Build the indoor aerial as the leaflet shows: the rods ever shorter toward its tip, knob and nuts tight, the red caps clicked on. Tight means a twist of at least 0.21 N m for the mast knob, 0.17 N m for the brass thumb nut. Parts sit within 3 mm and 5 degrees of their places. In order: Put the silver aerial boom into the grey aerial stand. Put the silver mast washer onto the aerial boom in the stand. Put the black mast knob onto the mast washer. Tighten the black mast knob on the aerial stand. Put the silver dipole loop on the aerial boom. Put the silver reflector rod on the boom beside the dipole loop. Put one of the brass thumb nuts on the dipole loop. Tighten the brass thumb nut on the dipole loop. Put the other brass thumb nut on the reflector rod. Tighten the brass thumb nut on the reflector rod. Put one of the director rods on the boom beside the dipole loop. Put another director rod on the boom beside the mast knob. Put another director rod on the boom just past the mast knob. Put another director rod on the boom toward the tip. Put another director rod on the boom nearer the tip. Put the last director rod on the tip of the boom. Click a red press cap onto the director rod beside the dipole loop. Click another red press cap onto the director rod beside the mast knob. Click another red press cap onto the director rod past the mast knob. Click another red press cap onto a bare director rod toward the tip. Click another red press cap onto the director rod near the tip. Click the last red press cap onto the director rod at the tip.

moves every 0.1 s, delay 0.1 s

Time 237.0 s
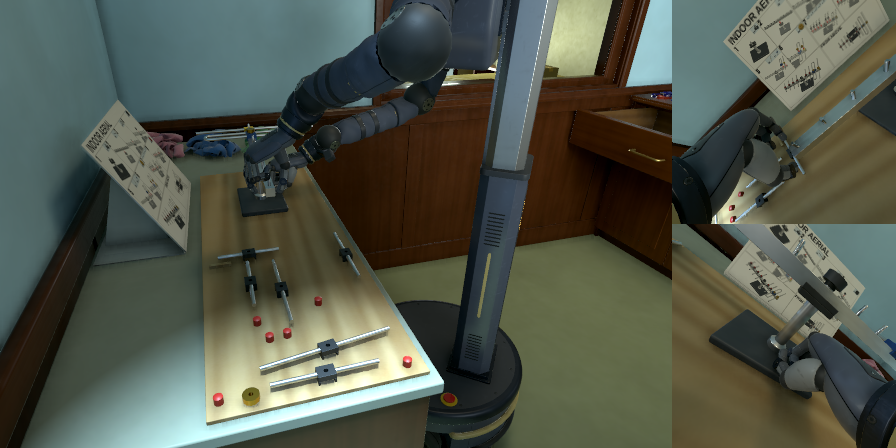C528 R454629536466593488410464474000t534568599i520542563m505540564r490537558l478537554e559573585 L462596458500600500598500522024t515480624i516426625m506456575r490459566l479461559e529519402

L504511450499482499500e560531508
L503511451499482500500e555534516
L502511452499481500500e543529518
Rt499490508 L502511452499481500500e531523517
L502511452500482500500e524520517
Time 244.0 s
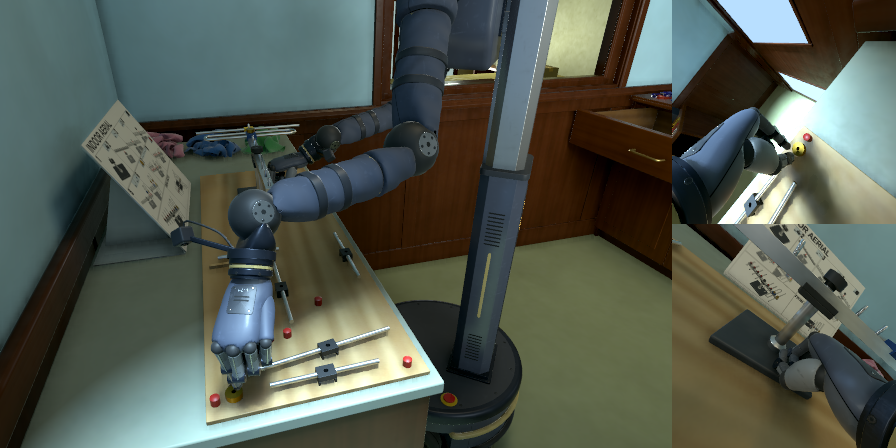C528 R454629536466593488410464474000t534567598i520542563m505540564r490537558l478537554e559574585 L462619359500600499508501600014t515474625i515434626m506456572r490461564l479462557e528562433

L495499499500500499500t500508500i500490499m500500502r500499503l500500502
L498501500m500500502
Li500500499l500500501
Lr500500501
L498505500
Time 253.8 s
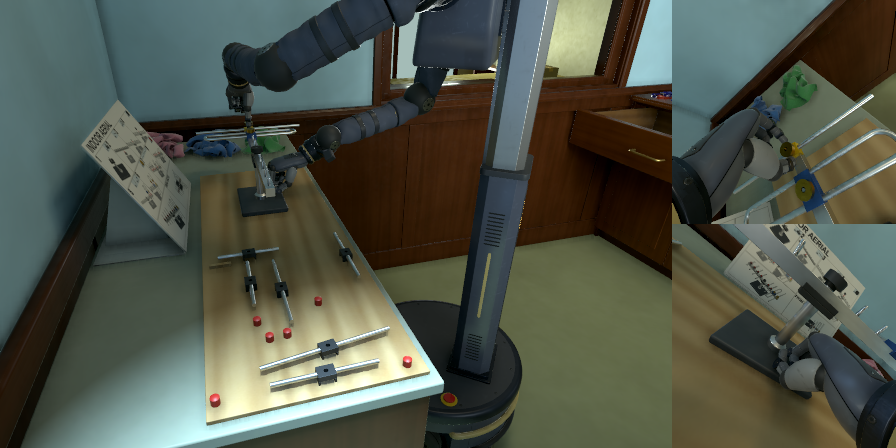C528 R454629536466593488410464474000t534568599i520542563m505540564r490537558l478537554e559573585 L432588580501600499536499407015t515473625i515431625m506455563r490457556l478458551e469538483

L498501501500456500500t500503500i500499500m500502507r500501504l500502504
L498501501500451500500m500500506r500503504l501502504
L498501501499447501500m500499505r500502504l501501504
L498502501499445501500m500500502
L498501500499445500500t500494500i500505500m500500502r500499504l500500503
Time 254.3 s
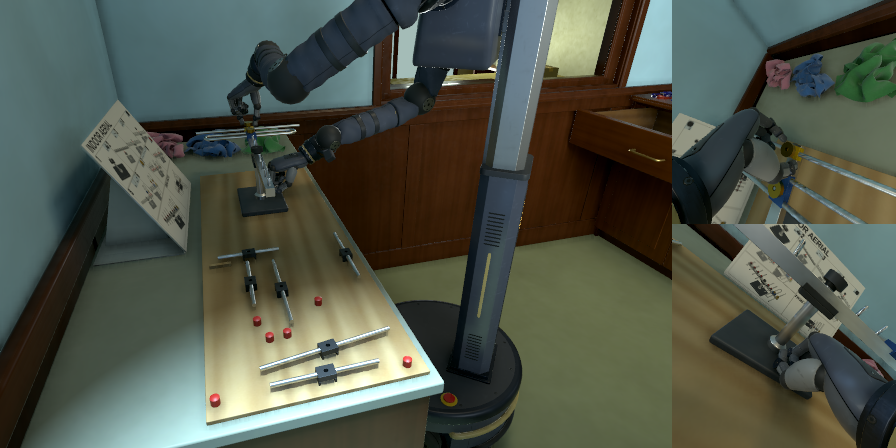C528 R454629536466593488410464474000t534568599i520542563m505540564r490537558l478537554e559573585 L432588580500600501596500472019t515477625i515429625m507457573r490461563l479461557e476545497

L499501500499445500500e516495553
L499501500499456500500i500505500
L499501500498478500500t500500499i500505500
Rt499490507 Lt500498500i500502500
Lt501492498i501507498m500500499r500500499l500500499
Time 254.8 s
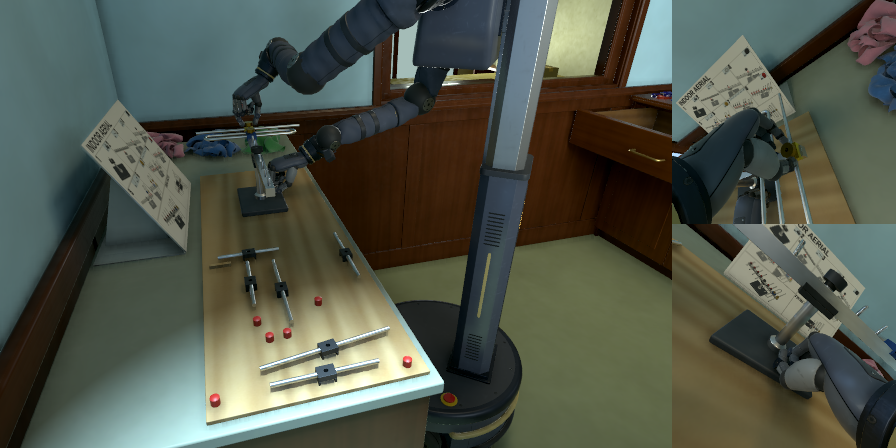C528 R454629536466593488410464475000t534568599i520542563m505540564r490537558l478537554e559573585 L431588580500600500591500542012t515473624i515435626m507457574r490460566l478461559e481543514

L499502500500510499500t501486496i502511496m500500497r500500497l501500497
L498502500500532499500t501484495i502513495
L498501500500549499500t501485496i502514496m500500497r500500497l501499497e484506451
L498501499501554500500m500500497r500500497l501499497
L498501499501554500500m500500497
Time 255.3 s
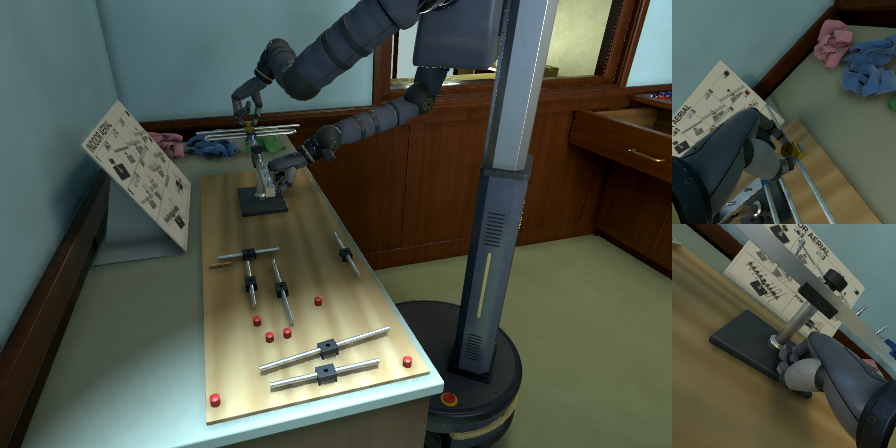C528 R454629536466593489410464475000t534568598i520542563m505540564r490537558l478537554e559574585 L432588580500600499600500491008t515470624i515436625m507457570r490460562l479461556e476545497

L499501500500554499500m500500497r500500497l500500498e485488461
L499501500500552499500
Rt499490508 L498502500501548499500m500500497r500499497l500500498
L498502500501544498500
L499501500501541498500m500500497r500499498l500499498e489483500
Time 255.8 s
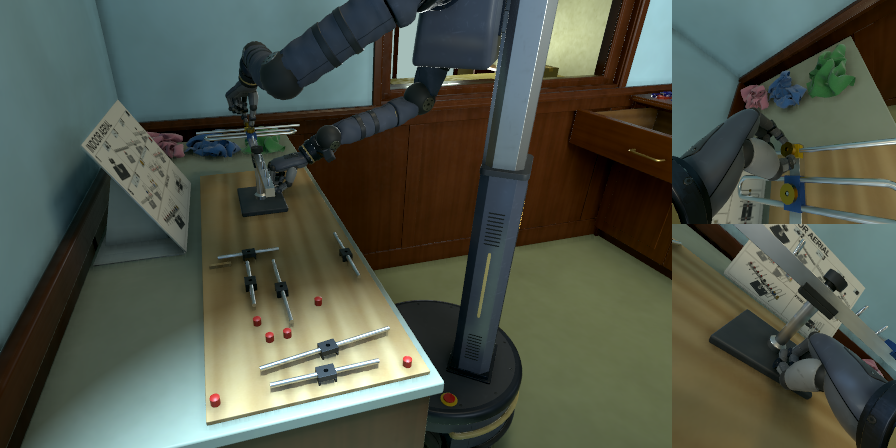C528 R454629536466593488410464475000t534567598i520542563m505540564r490537558l478537554e559573585 L432588580500600499542499409008t515469624i515436625m507456565r490459558l479460552e469538484

L499501500501540499500
Rt499491508 L498501500501537499500t501491497i502510497m500499499
L499501500501522499500t500497499i500503499m500500501l500501501
L499501500501504499500t500501500i500499500r500500501
L499501500500483500500t500502500i500498500
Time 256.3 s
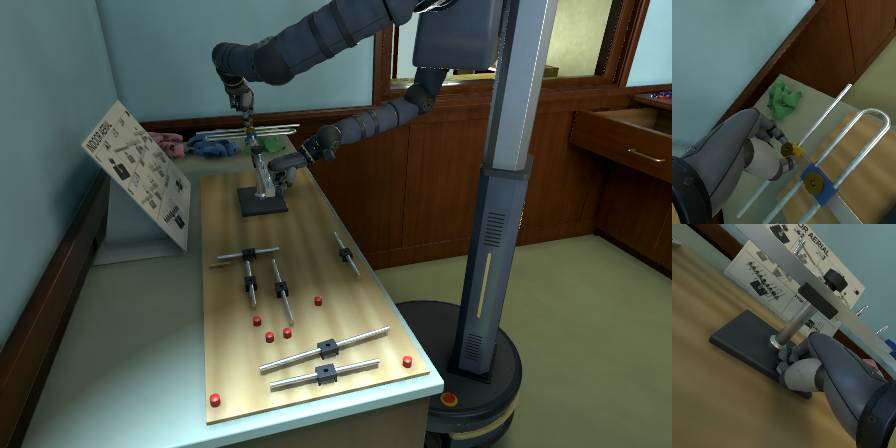C528 R454629536466593488410464475000t534568598i520542563m505540564r490537558l478537554e559574585 L432588580500600500495500400010t515470624i515435625m507456564r491459557l478460552e467534488

L498501500499468500500t501503500i500497500e503507484
L498501500500462500500t501504500i500496500
L498501500500460500500
L499501500500460500500t500503500m500500504r500501503l501500502
L498501501500456500500m500500506r500502503l500499504
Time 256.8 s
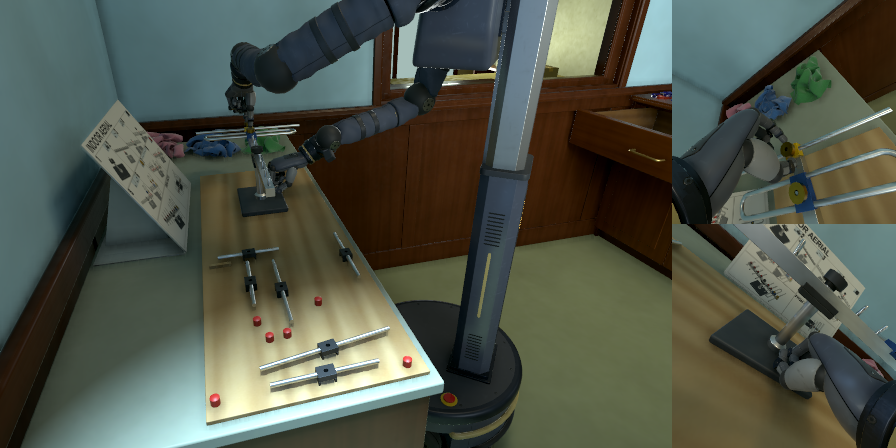C528 R454629536466593488410464475000t534568598i520542563m505540564r490537558l478537554e559574585 L432588580500600500560500420017t516475624i515430625m507457566r491459559l479460553e469539483

L498501501500450500500m499500506r500501505l500501505
L498501501499446500500t500501500m499500505r499500504l500501503
L498502501499445500500m499500504r499500504l501501504
L499502501499445500500t500496500i500505500r500499503e516501550
L499501500499446500500
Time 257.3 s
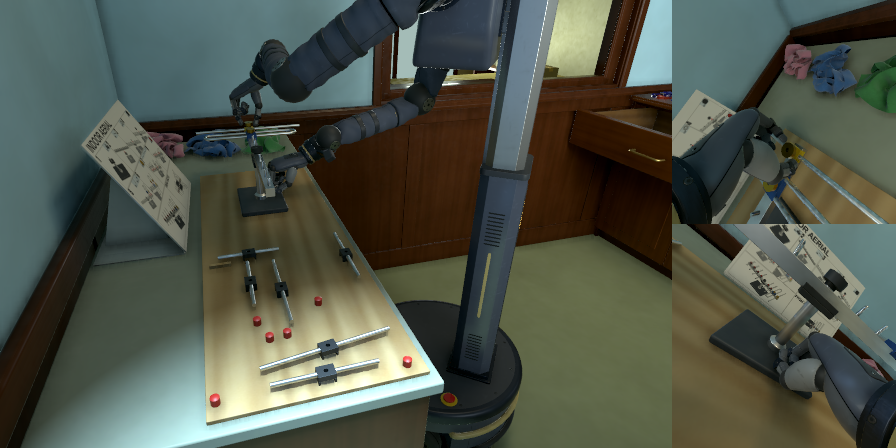C528 R454629536466593488410464474000t534568598i520542563m505540564r490537558l478537554e559574585 L432588580501600501600499497018t515476624i515429625m506457573r490460565l479461559e477544503

L499500500498460500500i500505500
L500502500498482500500t500497500i500505500
Lt500497500
Lt500500501i500501500
Lt500496499i501506498r500500499l500500499
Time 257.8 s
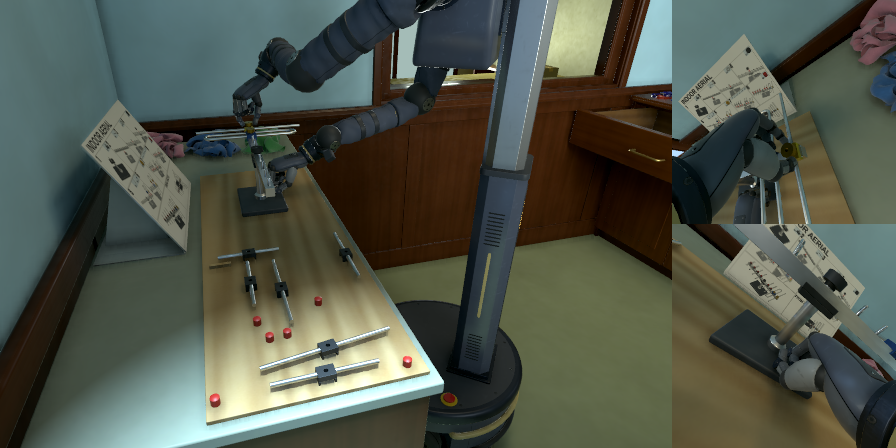C528 R454629536466593489410464475000t534568598i520542563m505540564r490537558l478537554e559573585 L432588580500600500591500542011t515472625i515435626m506457574r490459566l479461560e480542514

Lt501489497i502512496m500500497r500500497l500500497
L499501500500505499500t501485495i502516495
L498501500500525499500m501500497r500500497l501500497
L498501500500545500500t502486496i502516495m501500497r500500497l501499497e484505455
L499501499501553500500t501486496m500500497
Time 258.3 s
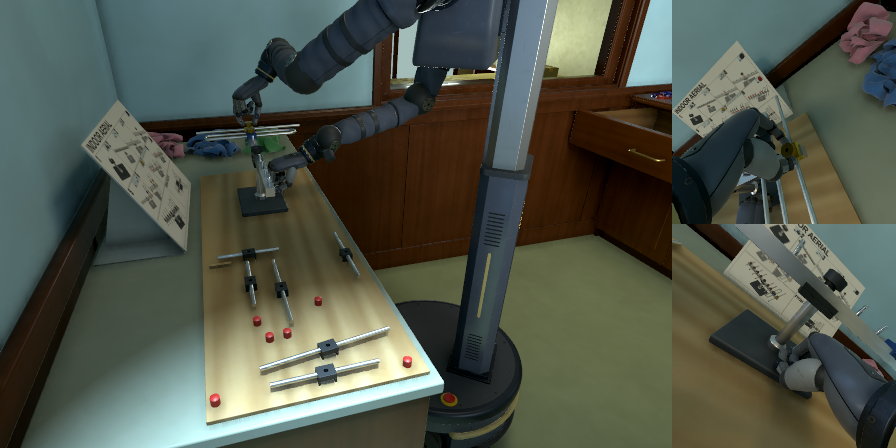C528 R454629536466593488410464475000t534568598i520542563m505540564r490537558l478537554e559573585 L431588580500600499599500517008t516470624i515437625m506457571r491460563l479461556e477544503

L499501500501554499500m500500497r499500497l500500498
L499501500500555499500t499486496m500500497r499500497l500500498
L499501500501554499500e485485467
L499501500501549498500m500500497r500499497l500499498
L499501500501545498500
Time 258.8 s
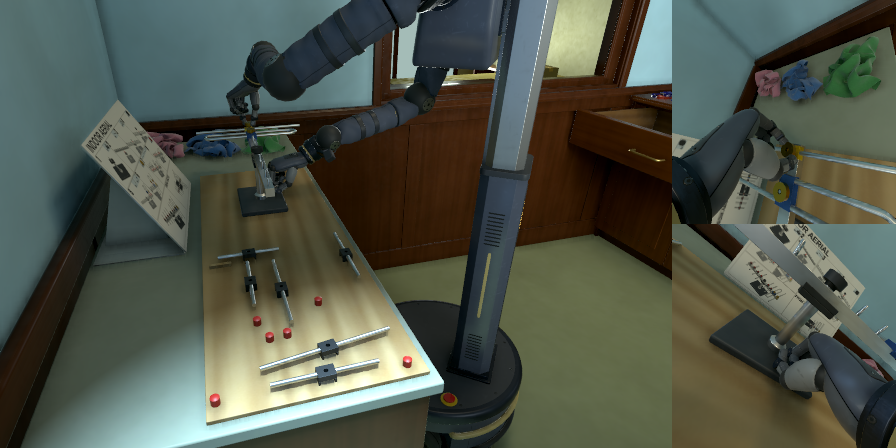C528 R454629536466593488410464475000t534568598i520542563m505540564r490537558l478537554e559573585 L432588580500600499559499419008t516469624i515436625m507457566r490460558l479460553e469538484

L499501500501543499500e490483498
L499501499501540499500m500499498r500499499l500499499
L498501499501538499500t500489497i502513496m500499499
L498501500501526499500t500496499i501506499
Lt500501500i500499500m500501501r500501500l500501501
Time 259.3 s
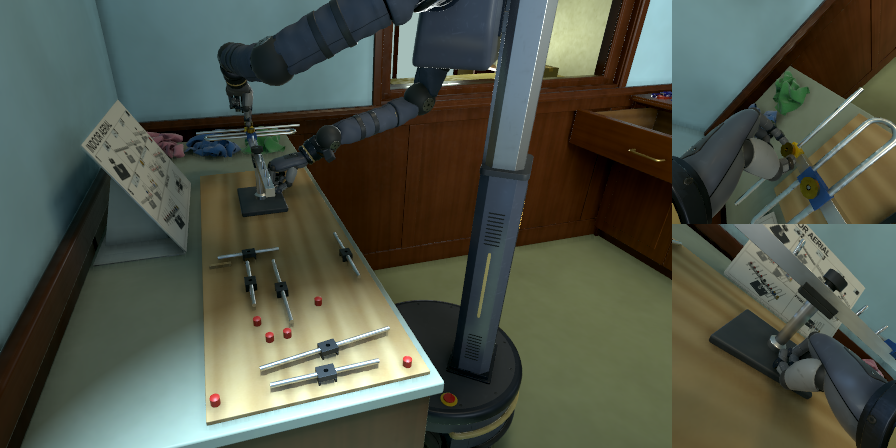C528 R454629536466593488410464475000t534568598i520542563m505540564r490537558l478537554e559574585 L431588580499600500497500400009t516469624i515436625m507456563r490458556l478459551e466533488

L499501500499489499500t500502500i500498500
L499501500499472499500t500503500i500497500
L498501500500463500500t500504500i500497500e503508485
L498502500500461500500t500504500i500496500m500500504r500501502l501500502
L498502500500460500500m500500506r500501506l501500503
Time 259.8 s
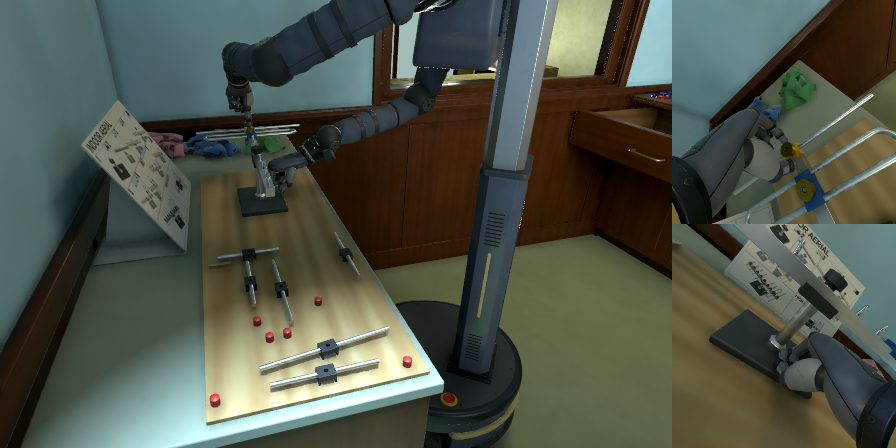C528 R454629536466593488410464475000t534568598i520542563m505540564r490537558l478537554e559574585 L432588580500600499535499406015t516474624i515432626m507457564r490459557l478460552e467536483

L498501500500458500500m500500506r500500505l500501503
L498501501500455500500m499500506r500500504l501502503
Rt499490509 L499501501500454500500m499500502l501502503
L498501501499454500500m500500502r500500502
L498502501499454500500m500499502r500500502e511504539
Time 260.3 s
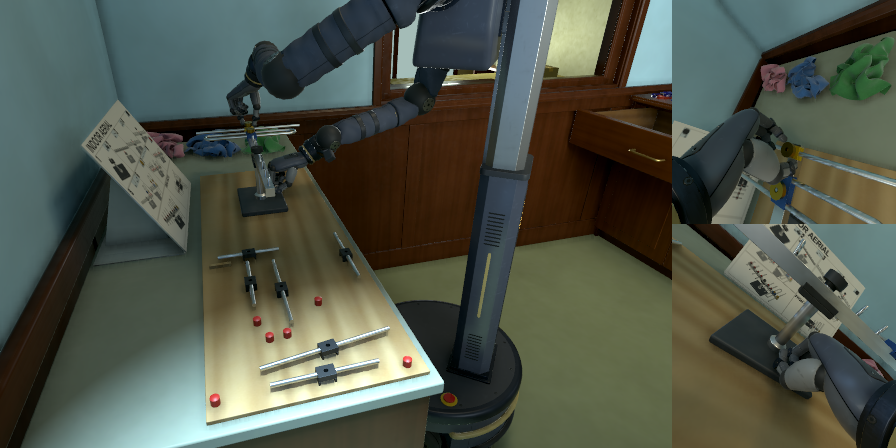C528 R454629536466593488410464474000t534568599i520542563m505540564r490537558l478537554e559574585 L432588580501600501592500462018t515476624i515429626m506457572r490460563l479462557e473542493

L499501501499454500500t500496501i500506500r500499503l500499502
L499501500498454500500
L499502500498459500500t500496500i500506500
L499501500499476500500t500497500
Rt498490508 L499501500499492499500t500493498i501506498m500500499r500500499
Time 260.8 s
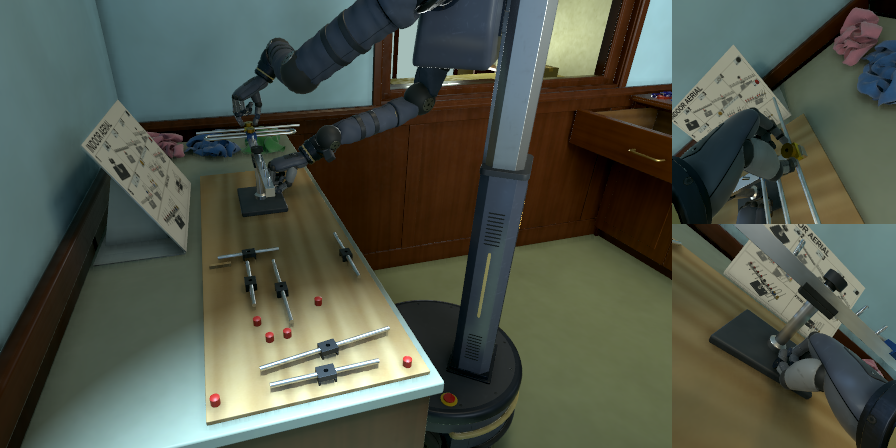C528 R454629536466593488410464475000t534568599i520542563m505540564r490537558l478537554e559574585 L431588580500600500591500541012t516472625i515435626m506456574r490459566l479461559e479542513

Lt500488497i501512497m500500497r500500497l500500498
L499502499500505500500t501484495i502516495l501500497
L498502500500525500500m500500497r500500497
L498501500500545499500t501484495i503516495m500500497r500500497l501499497e483504455
L498501499500553499500m500500497
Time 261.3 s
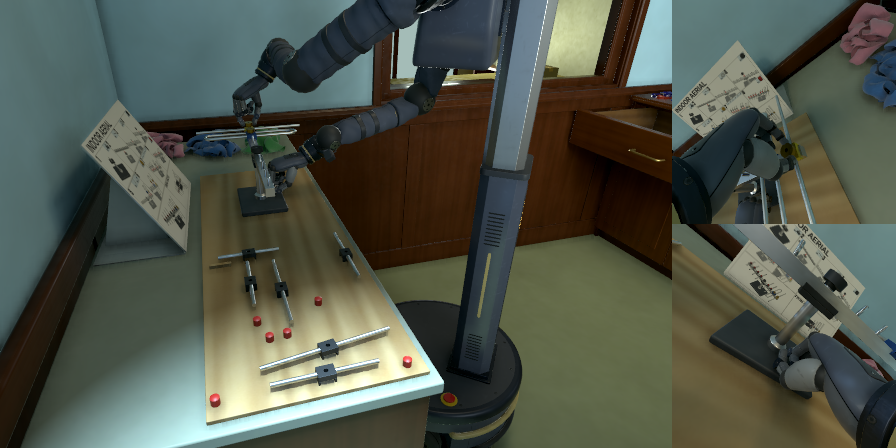C528 R454629536466593488410464475000t534568599i520542563m505540564r490537558l478537554e559574585 L432588580500600500600500508009t516470624i515437625m506456570r490459562l480461556e476543503

L498501499501555499500m500500497r500500497l500500498
L499501500501555499500m500500497r499500497l500500498e485489457
L499501500501553499500
L499502500501548499500t500485496m500500497r500499497l500499498
Rt499489508 L499502500501543499500e489483489
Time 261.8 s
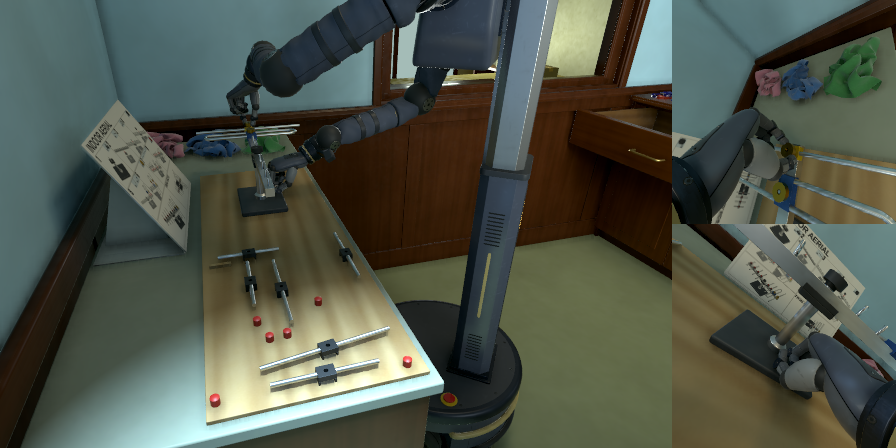C528 R454629536466593488410464475000t534568599i520542563m505540564r490537558l478537554e559574585 L432588580500600499567499426008t516469624i516436626m506456566r490460559l479460553e468537484

L498501499501540499500m500500497r500499498
L497501499501538499500m500499498r499499499l500499499
L498501500500538499500
L498501500500530499500t501493498i501508498
L498501500501514499500t499500500i500501500m500501501r501501500l500501501
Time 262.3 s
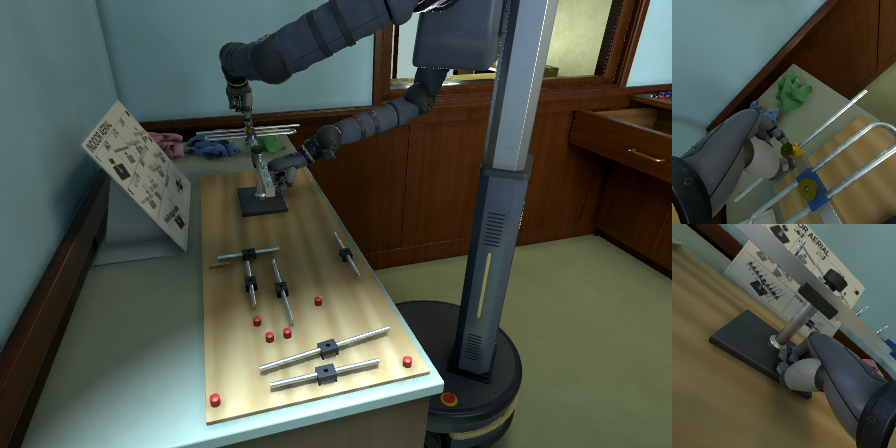C528 R454629536466593488410464475000t534567598i520542563m505540564r490537558l478537554e559574585 L432588580500600499500499400009t515469624i516436626m506455563r490458557l478459551e466532488

L498501500500495499500t500501500i500498500
L498502499500477499500t500502500i500497500
L499502499500466500500t500503500i500496500
L499501500500462500500t500505500i500495500m500500503r500500502l501500502e503506489
L499501501500461500500m500500506r500501504l501502503
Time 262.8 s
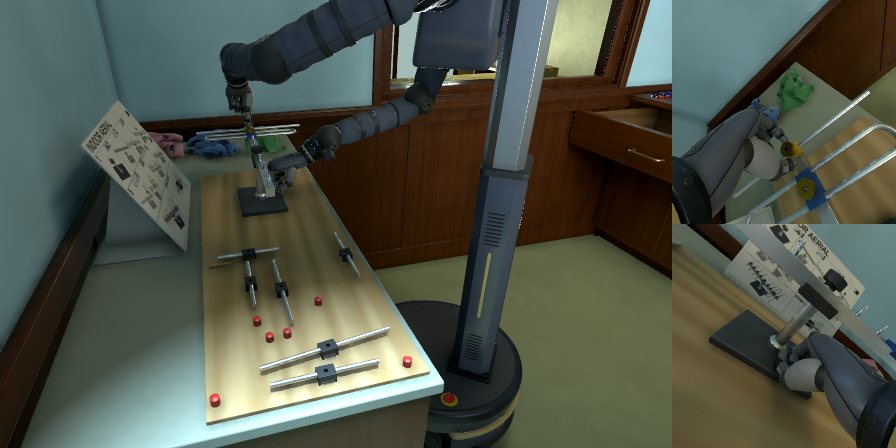C528 R454629536466593488410464475000t534567598i520542563m505540564r490537558l478537554e559574585 L432588580500600499530499405014t515473624i516432626m506456564r491459557l478460552e466533483

L498501501500461500500t500503500i499498500m500501507l501501505
L498501502500456500500m500500506r499500506
L498501501500449500500m500500504r499500504l500500503
L498501501499446500500r499499503
L498501501499445500500t500497500i500505500m500500502r500500502l500500502e513507546
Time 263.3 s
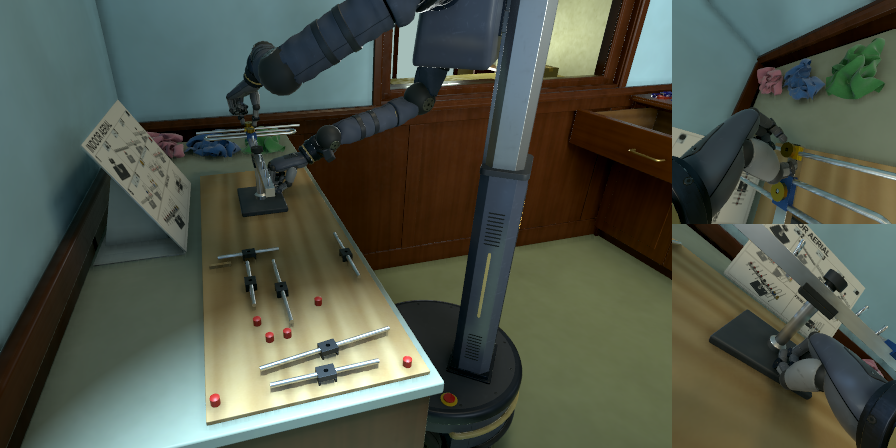C528 R454629536466593488410464475000t534567599i520542563m505540564r490537558l478537554e559573585 L431588580501600501592500460019t515477624i515429626m507457573r490460564l479461558e472541493

L499502501499445500500t500495500i500507500r500500502
L499501500498447500500t500495500i500507500
Rt499490509 L500501500498464500500t500495500i500506500
L500501500499486500500t500498499i500504499
L499502499499497499500t501494498i501509497m500500499r500500499l500500499
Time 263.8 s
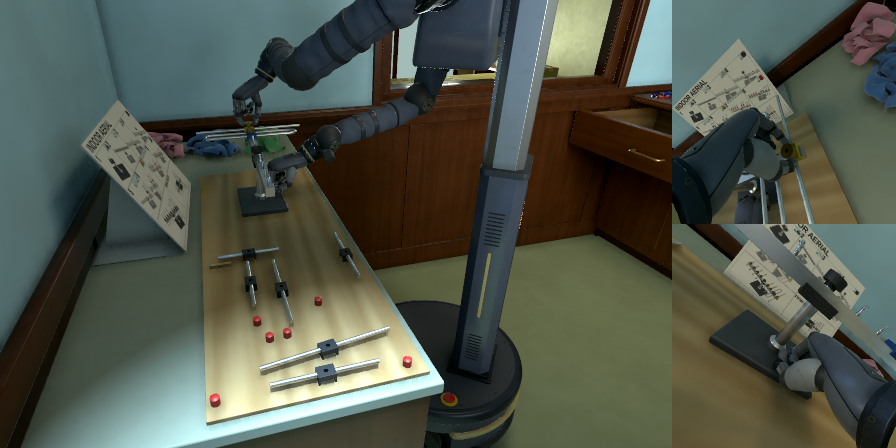C528 R454629536466593488410464475000t534567599i520542563m505540564r490537558l478537554e559574585 L431588580500600500591500541011t514472625i515435626m507457574r490460566l479461560e478541513

Lt501488496i502514495m500500497r500500497l501500497
Lt502484496i503516495
L500501500500502500500m500500497r500500497l501499497
L499501500500519500500t501489498i502512497m500500497r500500497l501500497
L498501500500540499500t500495499i500508498m500500497l500500498e485503459
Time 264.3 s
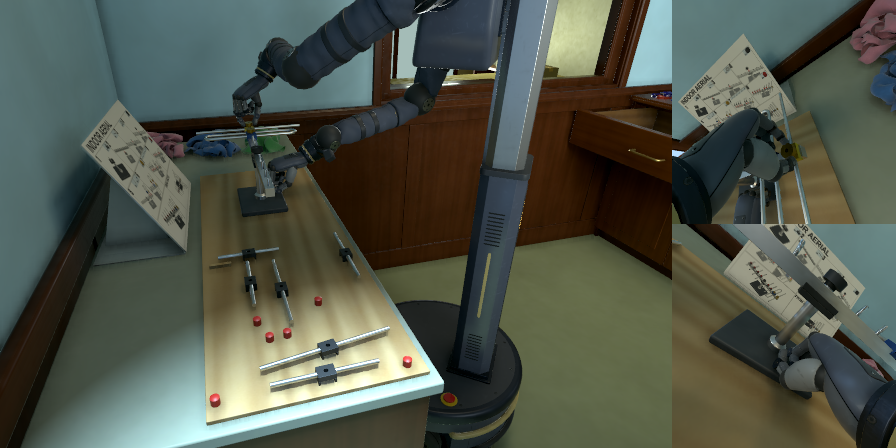C528 R454629536466593488410464475000t534568599i520542563m505540564r490537558l478537554e559574585 L432588580500600500593500538009t515470624i516437626m507456571r490460562l479461556e477541510

Rt498489508 L498501499500551499500m500500497r500500497l500500498
L498501499501554499500t499493498i501509497m500500497l500499498e484496450
L499502500501555499500t499491498i502510497m500500497r500499497l500499498
L499502500501554499500t499490497i502512496m500500497l500499498
L499501500501549499500t499488497i502514496m500500497r500499498e488484475
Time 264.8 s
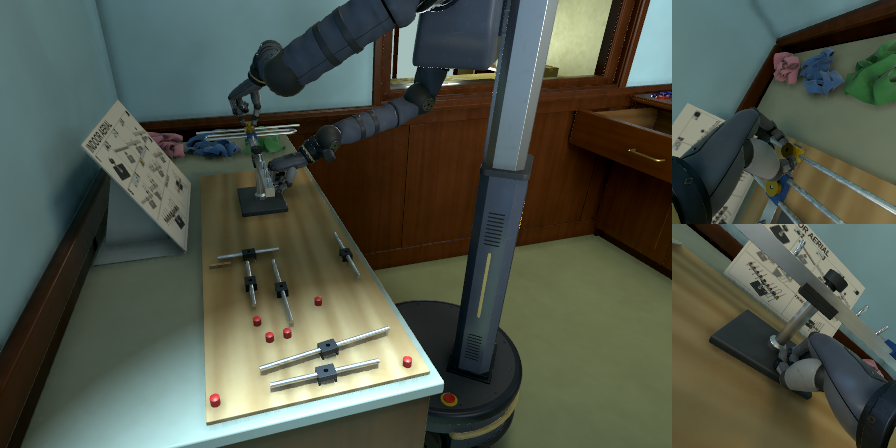C528 R454629536466593488410464475000t534567599i520542563m505540564r490537558l478537554e559573585 L432588580500600499577499436009t516470624i515437626m507456566r490459558l479460552e469538486

L499501500501543499500t500487496i502516495m500499498l500499499e488480486
L498501499501540499500i503517494m500499498r500499499l500499499
L498501499501538499500
L498501499500537499500r499499499
L498501500500534499500t500491498i502512497r500499499
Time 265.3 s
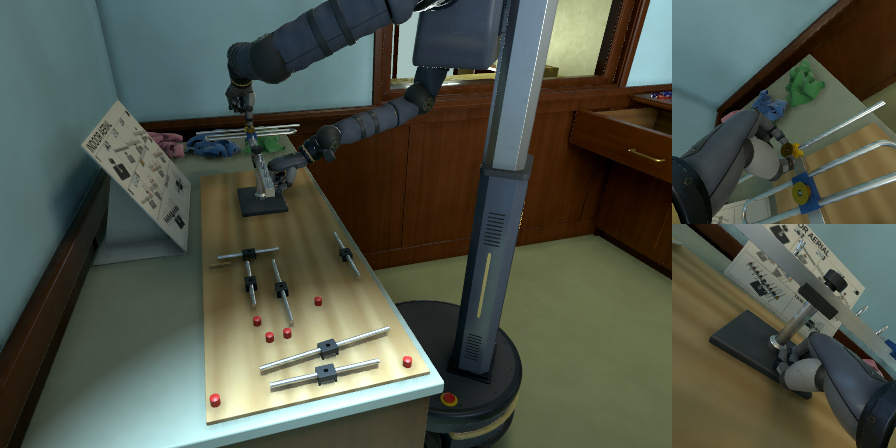C528 R454629536466593488410464475000t534567599i520542563m505540564r490537558l478537554e559573585 L432588580500600499518499402009t515470624i515437625m507455563r490458557l478458551e465531485

L499501500501521499500t500497499i500503499r500500501
Rt499490508 L499501499501503499500t500501500i500499500r500501501
L499502499500484500500t500502500i500497500
L499502499499469500500t500503500i500497500
L499501499500463500500t500504500i500495500m500500501l500500501
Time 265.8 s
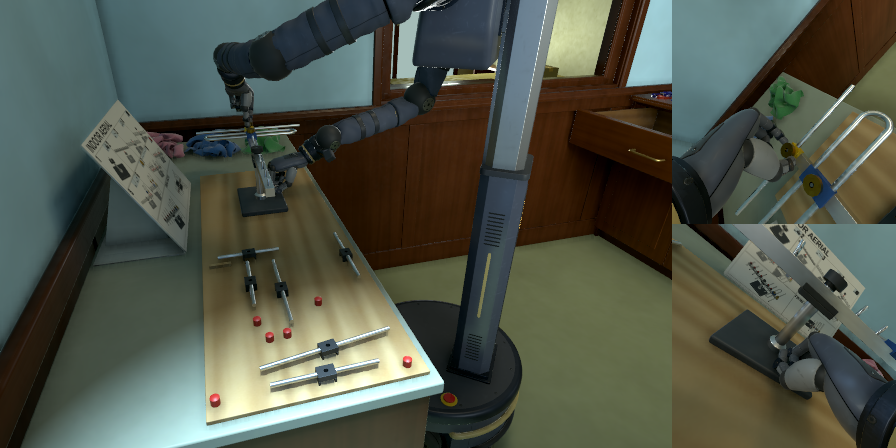C528 R454629536466593488410464475000t534567599i520542563m505540564r490537558l478537554e559573585 L432588580500600499511499401012t515472624i515434626m507455563r490459557l478458551e465531484

L498501500500462500500t500504500i500496500m500501505r500500502l500501501
L498501501500461499500m500502507r500501506l501502505
L498501502500457500500m499501507l500501503
L498501501500451501500m499500506r500500503l500501502
L498501501500447501500m500499504r500500502l501501503
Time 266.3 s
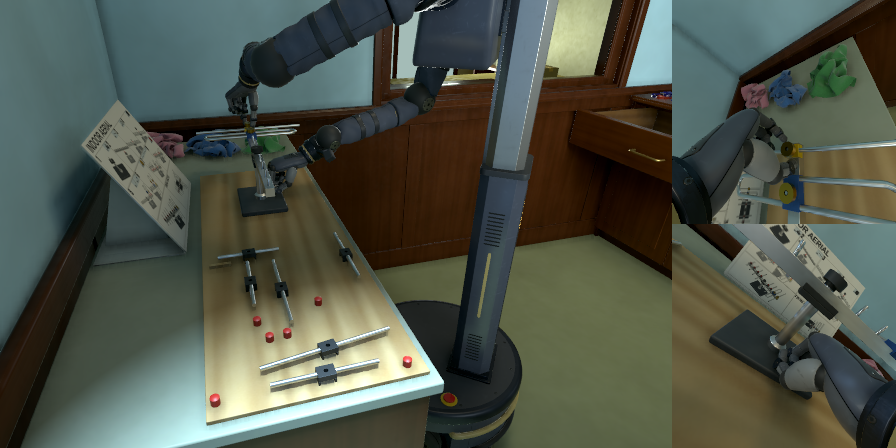C528 R454629536466593488410464475000t534567599i520542563m505540564r490537558l478537554e559573585 L432588580500600499577499436018t515476624i515429626m506457570r490460562l478460555e468537487

L498501501500445500500m500500502r500500502
L498501501499445500500t500496500i500507499m500500502r500500503l501500504
L499502500499445500500
L500501500499456500500i500506500
L500501500498478499500t500497500i500504500e507494525
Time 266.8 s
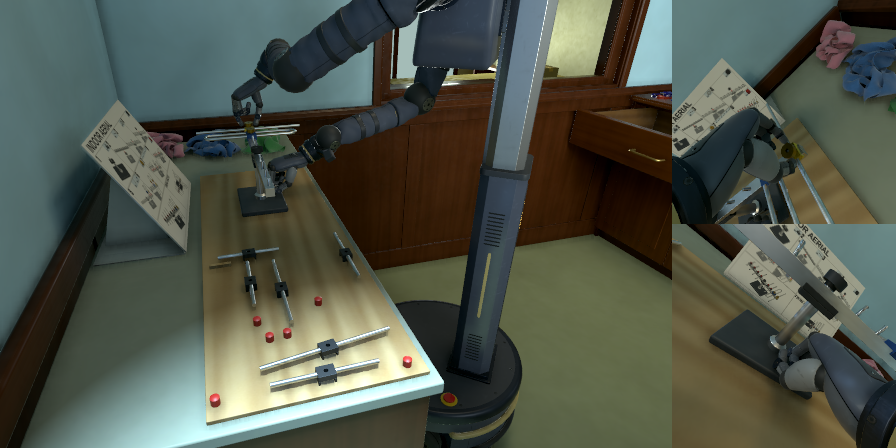C528 R454629536466593488410464475000t534567599i520542563m505540564r490537558l478537554e559573585 L432588580500600501595500532013t515473624i515434625m506457574r490460566l479461559e477540511

L499501500499494499500t500497500i500499500
Lt500497500
L499502500500510500500t500497499i500506498
L498502500499532500500t501492498i502513497m500500497r500500498l500500498
L498502499499548499500t501486496i503518495r500500497e483501452
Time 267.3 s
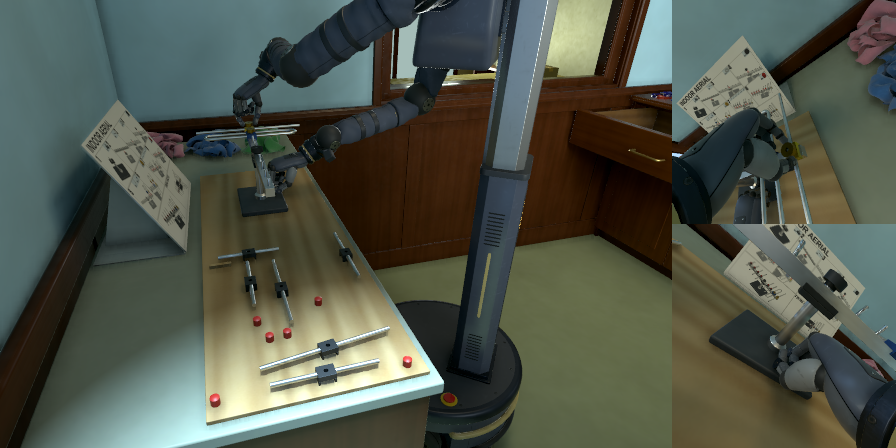C528 R454629536466593488410464475000t534567599i520542563m505540564r490537558l478537554e559574585 L432588580500600500595500530010t515471624i515435625m506457574r490460566l479461560e475540506

Rt499490509 L499502499500554499500m500500497l501500497
L499502500501555499500i502514496m500500497r500500497
L499502500501554499500m500500497r500500497l501500497e487488460
L499502500500551499500i502515496m500500497
L499502500500546498500i502515495m500500497r500500497l500500498e488480482
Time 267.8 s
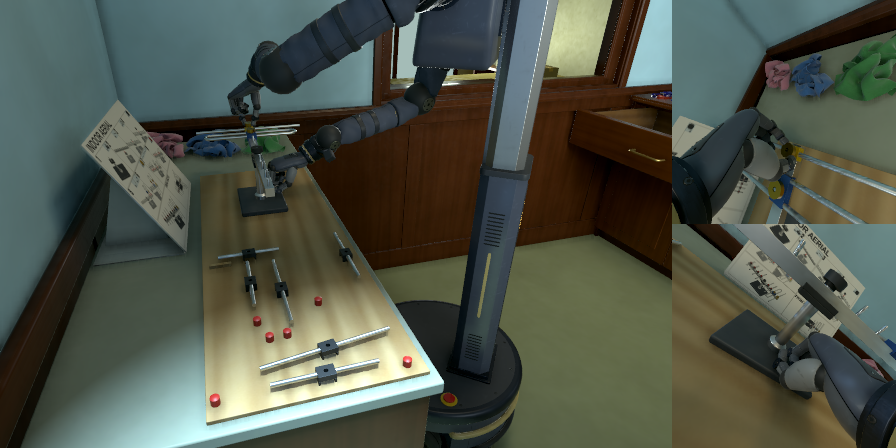C528 R454629536466593488410464475000t534567599i520542563m505540564r490537558l478537554e559573585 L432588580499600499576500435008t515470624i516436625m506457569r490460561l479461555e467535485

L499502499501541498500m500500497l500500498
L498502499501538499500
L498502500500537499500t502487496m500500497r500499498l500499498
L498501500500536499500t502488496
Rt498489508 L499501500501527499500t501494498i501507498m500500499
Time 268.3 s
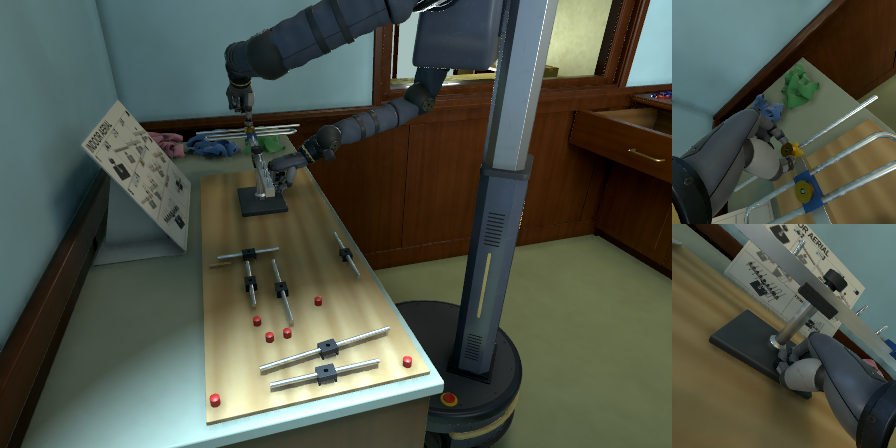C528 R454629536466593488410464475000t534568599i520542563m505540564r490537558l478537554e559574585 L432588580499600499511499401008t515470624i516436625m507457565r490459558l479460552e465530486

L499501500501512499500t499500500i500499500m500500502r500501501l500501501
L499501499500493499500t499501500i500498500
Rt498488509 L499502499499476499500t500502500i500497500
L498502500500467500500t500504500i500497500
L498501501500464500500i500497500
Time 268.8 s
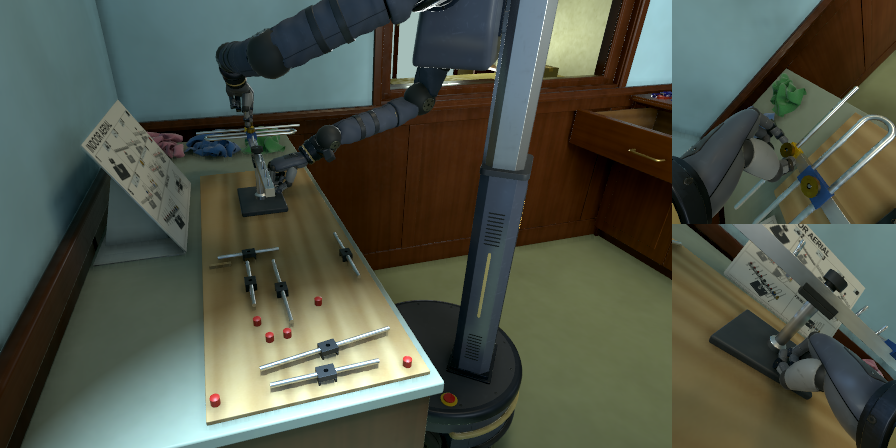C528 R454629536466593488410464475000t534567599i520542563m505540564r490537558l478537554e559574585 L432588580500600499517499401012t515472624i515433625m507457566r491460559l479461553e464530483

Rt499488509 L499501500500463500500t500503500i500498500m500500501r500500501l501500501e504508497
L498501501500462500500m500500504r500500502l500500503
L498501501500458500500t501502500m500500506r499499505l500500503
L498501501500452500500m500500506r500500505l500501503
Rt499489509 L498501501500448501500m500500503r500499503l500500502
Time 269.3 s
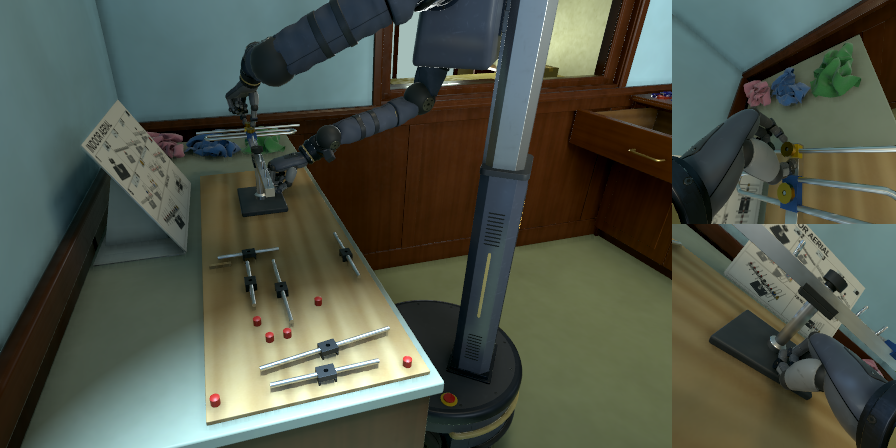C528 R454629536466593488410464475000t534567599i520542563m505540564r490537558l478537554e559573585 L432588580501600500580499440017t515476624i515430625m507457571r490460562l478461556e468536487

L498501501499446501500m500500503r500500503l500500503e512508543
L499501501499445500500t500496500i500504500
L499501501499445500500
L500502500499460500500i500504500
L500501500499482500500t500497500i500505500
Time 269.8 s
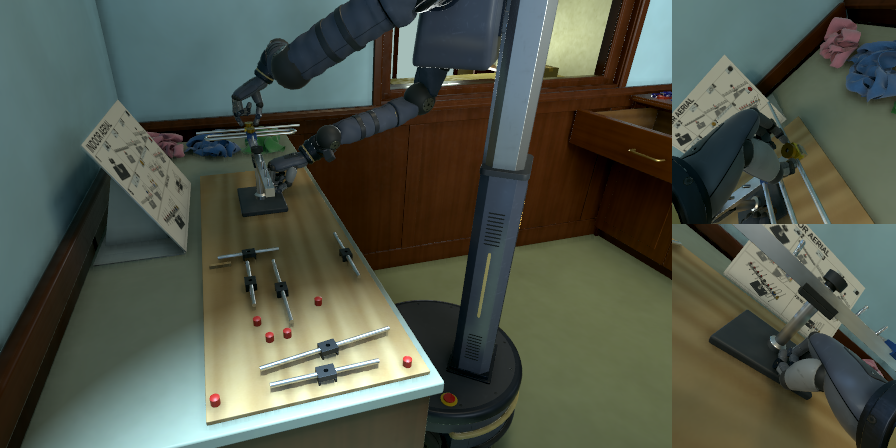C528 R454629536466593488410464475000t534567599i520542563m505540564r490537558l478537554e559574585 L432588580500600501594500534013t515473624i516433625m507457575r490460566l478461559e476539511

Li499500500
Lt500497501
L499502499499500499500t500499500i500505499m500500499
Lt500493498i502512497m500500497r500500498l501499498
L498501501500505499500r500500497
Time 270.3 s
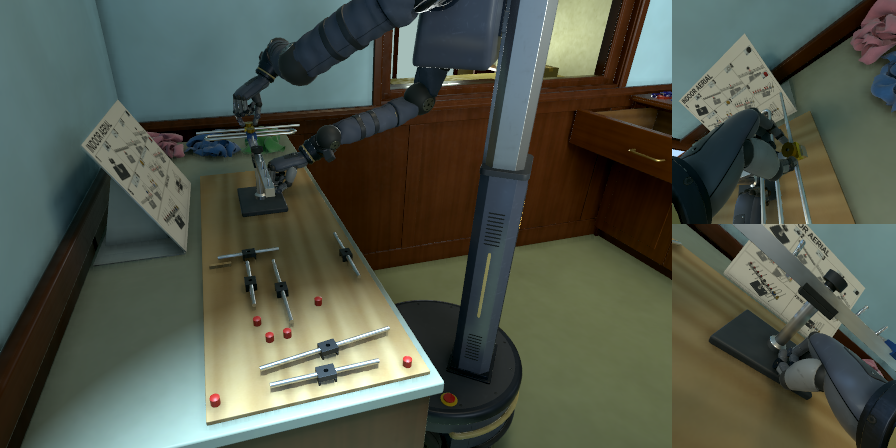C528 R454629536466593488410464475000t534567599i520542563m505540564r490537558l478537554e559574585 L432588580500600500591500542010t515471624i515435625m507457573r490460566l478461559e477538513

L498501501500526499500t500492498m500500497r500500497l501499497e489501474
Rt499489508 L498501500500545500500m500500497r500500497
L499501499501553500500t501494499i501507499m500500497r500500497l500500498e482497449
L499501500501554499500t500492498i501508498m500500497r500500497l500500498
L499501500500555499500t499491497i501510497m500500497r500500497l500500498
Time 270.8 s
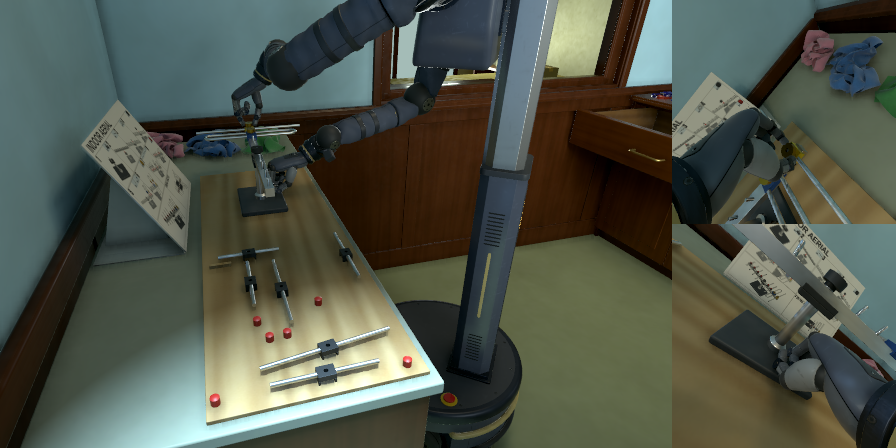C528 R454629536466593489410464475000t534567599i520542563m505540564r490537558l478537554e559573585 L432588580500600499594500467009t516470624i516436626m507457569r490460561l479460555e469537492

L499501500500553499500t499490497i502513496m500500497l500499498
L499502500501547499500t499489497i502514496m500500497r500499497l500499498e488481479
L499501500501541498500t500488497i503516495m500500497l500499498
L498501499501537498500t501487496i503517495l500499498
L498501499501536499500m500499498r500499499
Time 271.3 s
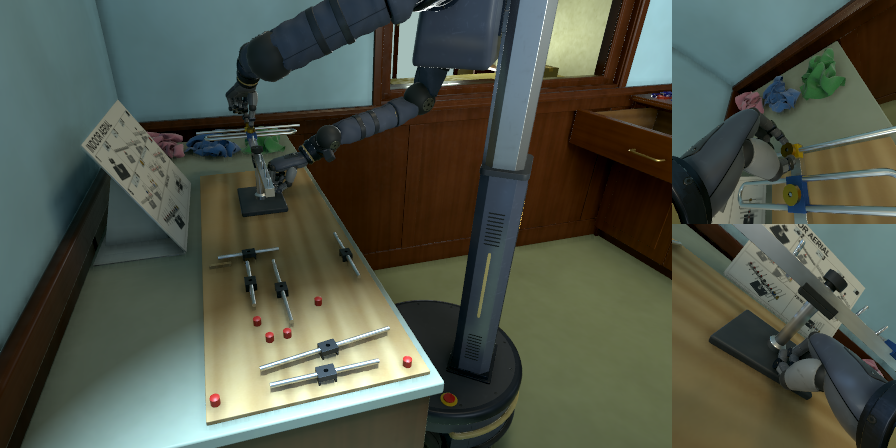C528 R454629536466593488410464475000t534567599i520542563m505540564r490537558l478537554e559573585 L432588580500600499536499407008t515469624i516436625m507456564r490459557l478459552e464529483

L499501500500536499500
L499501500500532499500t500492498i501511497
L498502500501519499500t500498499i500503499m500501501
Rt499490509 L498502500500502499500t500501500i500499500r500501500
L498502499499482499500t500502500i501497500
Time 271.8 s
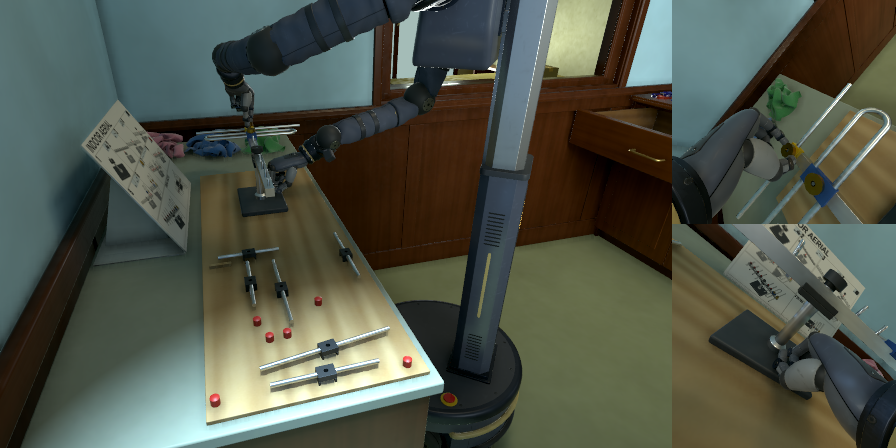C528 R454629536466593488410464475000t534567599i520542563m505540564r490537558l478537554e559573585 L432588580500600500495500400010t516471624i515436626m507456564r490459557l478458551e464529488

L498502499499469500500t500503500i501496500
L498502500500464500500t500505500i500495500m500500501r500500501l500501501
Rt498490507 L498501500500464500500m500500505r500502503l500500503
L499501501500463500500m499500506r500501506l500501504
L498501501500459500500m499500506l501503504
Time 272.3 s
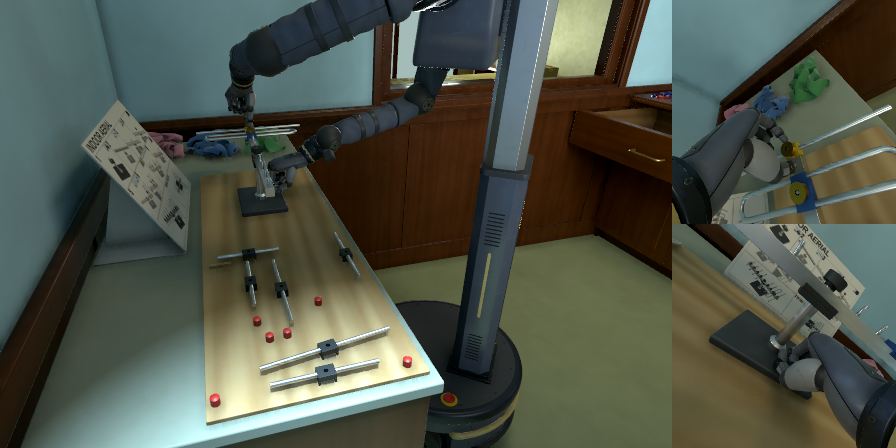C528 R454629536466593488410464474000t534567599i520542563m505540564r490537558l478537554e559573585 L432589580501600499556499417018t515476624i516429626m507457568r491461560l478459554e464529483

Rt499489509 L498501501500455501500m500500505l501502504
L498501501500454501500m500500502r500500502l501501504
L498501501500454500500i499501500m500500502r500500502
L498501501499454500500m500499502
L499502500499454500500t500497501i500506500r499499502l500500501
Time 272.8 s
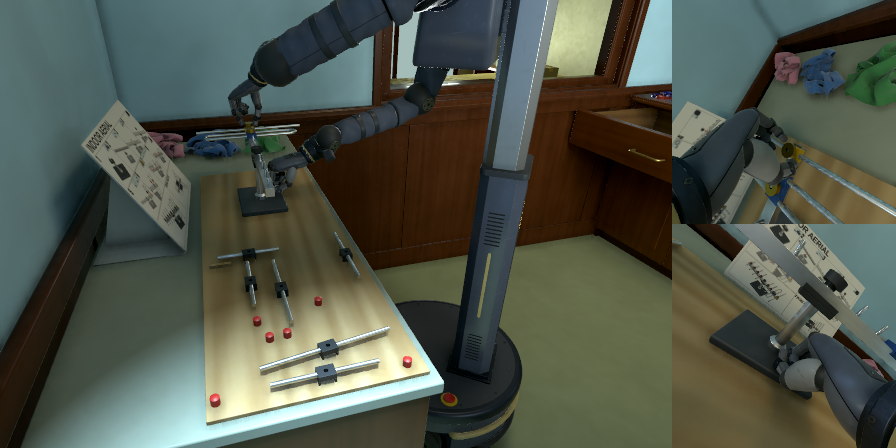C528 R454629536466593488410464475000t534567599i520542563m505540564r490537558l478537554e559573585 L431588580501600500598500480018t515476624i515429626m506457573r491460564l479461559e470536497

L499502500499454500500i500507500e515500546
L499502500499460500500t499496500i500507499
L499501501499478500500t499495500
L499502500499493499500t500498499
Rt498489508 Lt501493498i501508498m500500499r500500499l500500499
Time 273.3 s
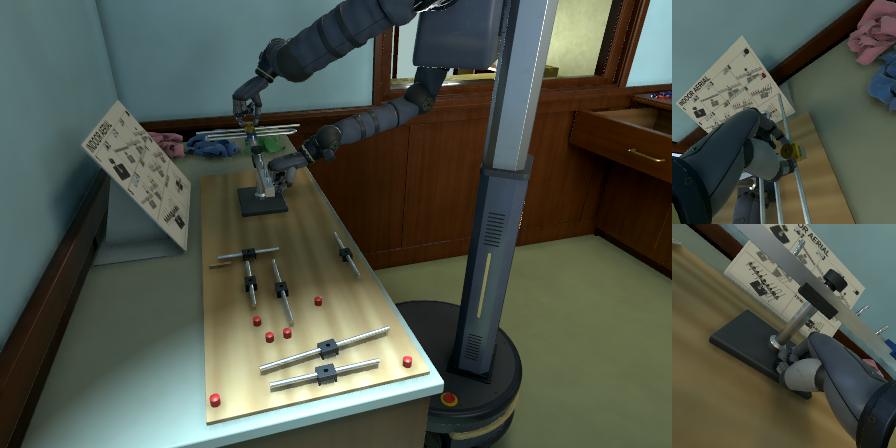C528 R454629536466593488410464475000t534567599i520542563m505540564r490537558l478537554e559573585 L431588580500600500590500543012t515472625i515436625m507456574r490460566l479461560e475536513

L499501499499507499500t501488496i502514496m500500497r500500497l500500497
L498501500500528499500t501485496i503517495l501500497
L498501500500546499500m500500497r500500497e482500454
L499501499501553500500m500500497r500500497l501499497
L499501500501554499500t501485496i502515495m500500497
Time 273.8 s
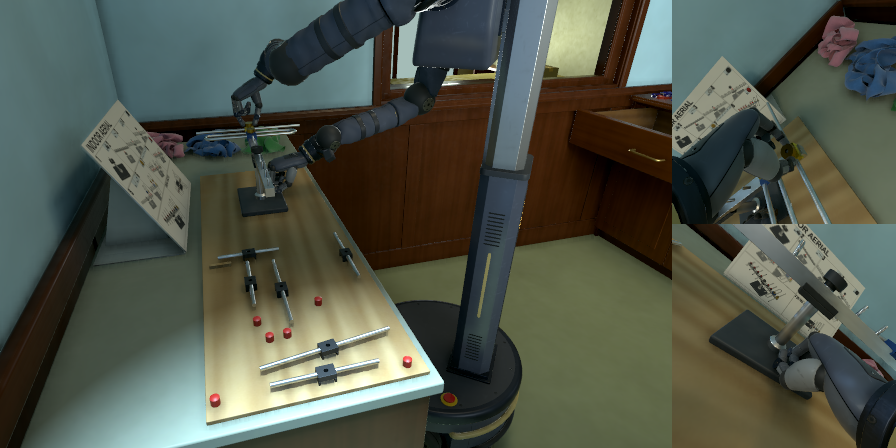C528 R454629536466593488410464475000t534567598i520542563m505540564r490537558l478537554e559574585 L431588580500600499600500495010t515472624i516438625m507456571r490460562l479461557e469536496

L499501500500555499500m500500497r500500497l500500498e487488460
L499501500501553499500m500500497r500499497l500500498e487481469
L499502499501545499500
Rt499490509 L498502499501539499500m500500497r500499498l500499498
L498501499500536498500
